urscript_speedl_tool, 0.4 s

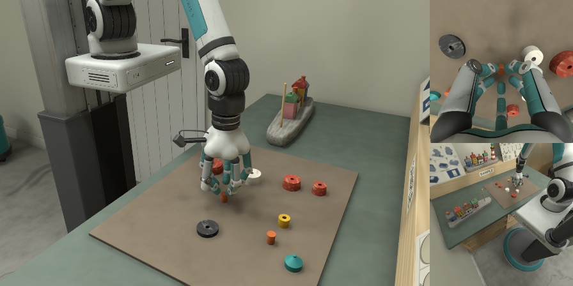R 24 418 628, 0 100 1, 74 -1 68, 30, tips 0 -23 146, 21 -7 146, 14 18 146, -13 18 147, -22 -7 146. Base. Camera 1292, 0 44 90, 100 -1 0

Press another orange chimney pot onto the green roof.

speedl(in_tool([0.000, -0.001, 0.055, 0.00, 0.00, 0.00]), a=5)
rq_move(224)
set_thumb([0.000, 0.013, 0.000])
set_index([-0.012, 0.003, 0.000])
set_middle([-0.009, -0.010, 0.000])
set_ring([0.010, -0.014, 0.000])
set_little([0.010, 0.002, 0.000])
set_base([0.000, 0.000, 0.000])
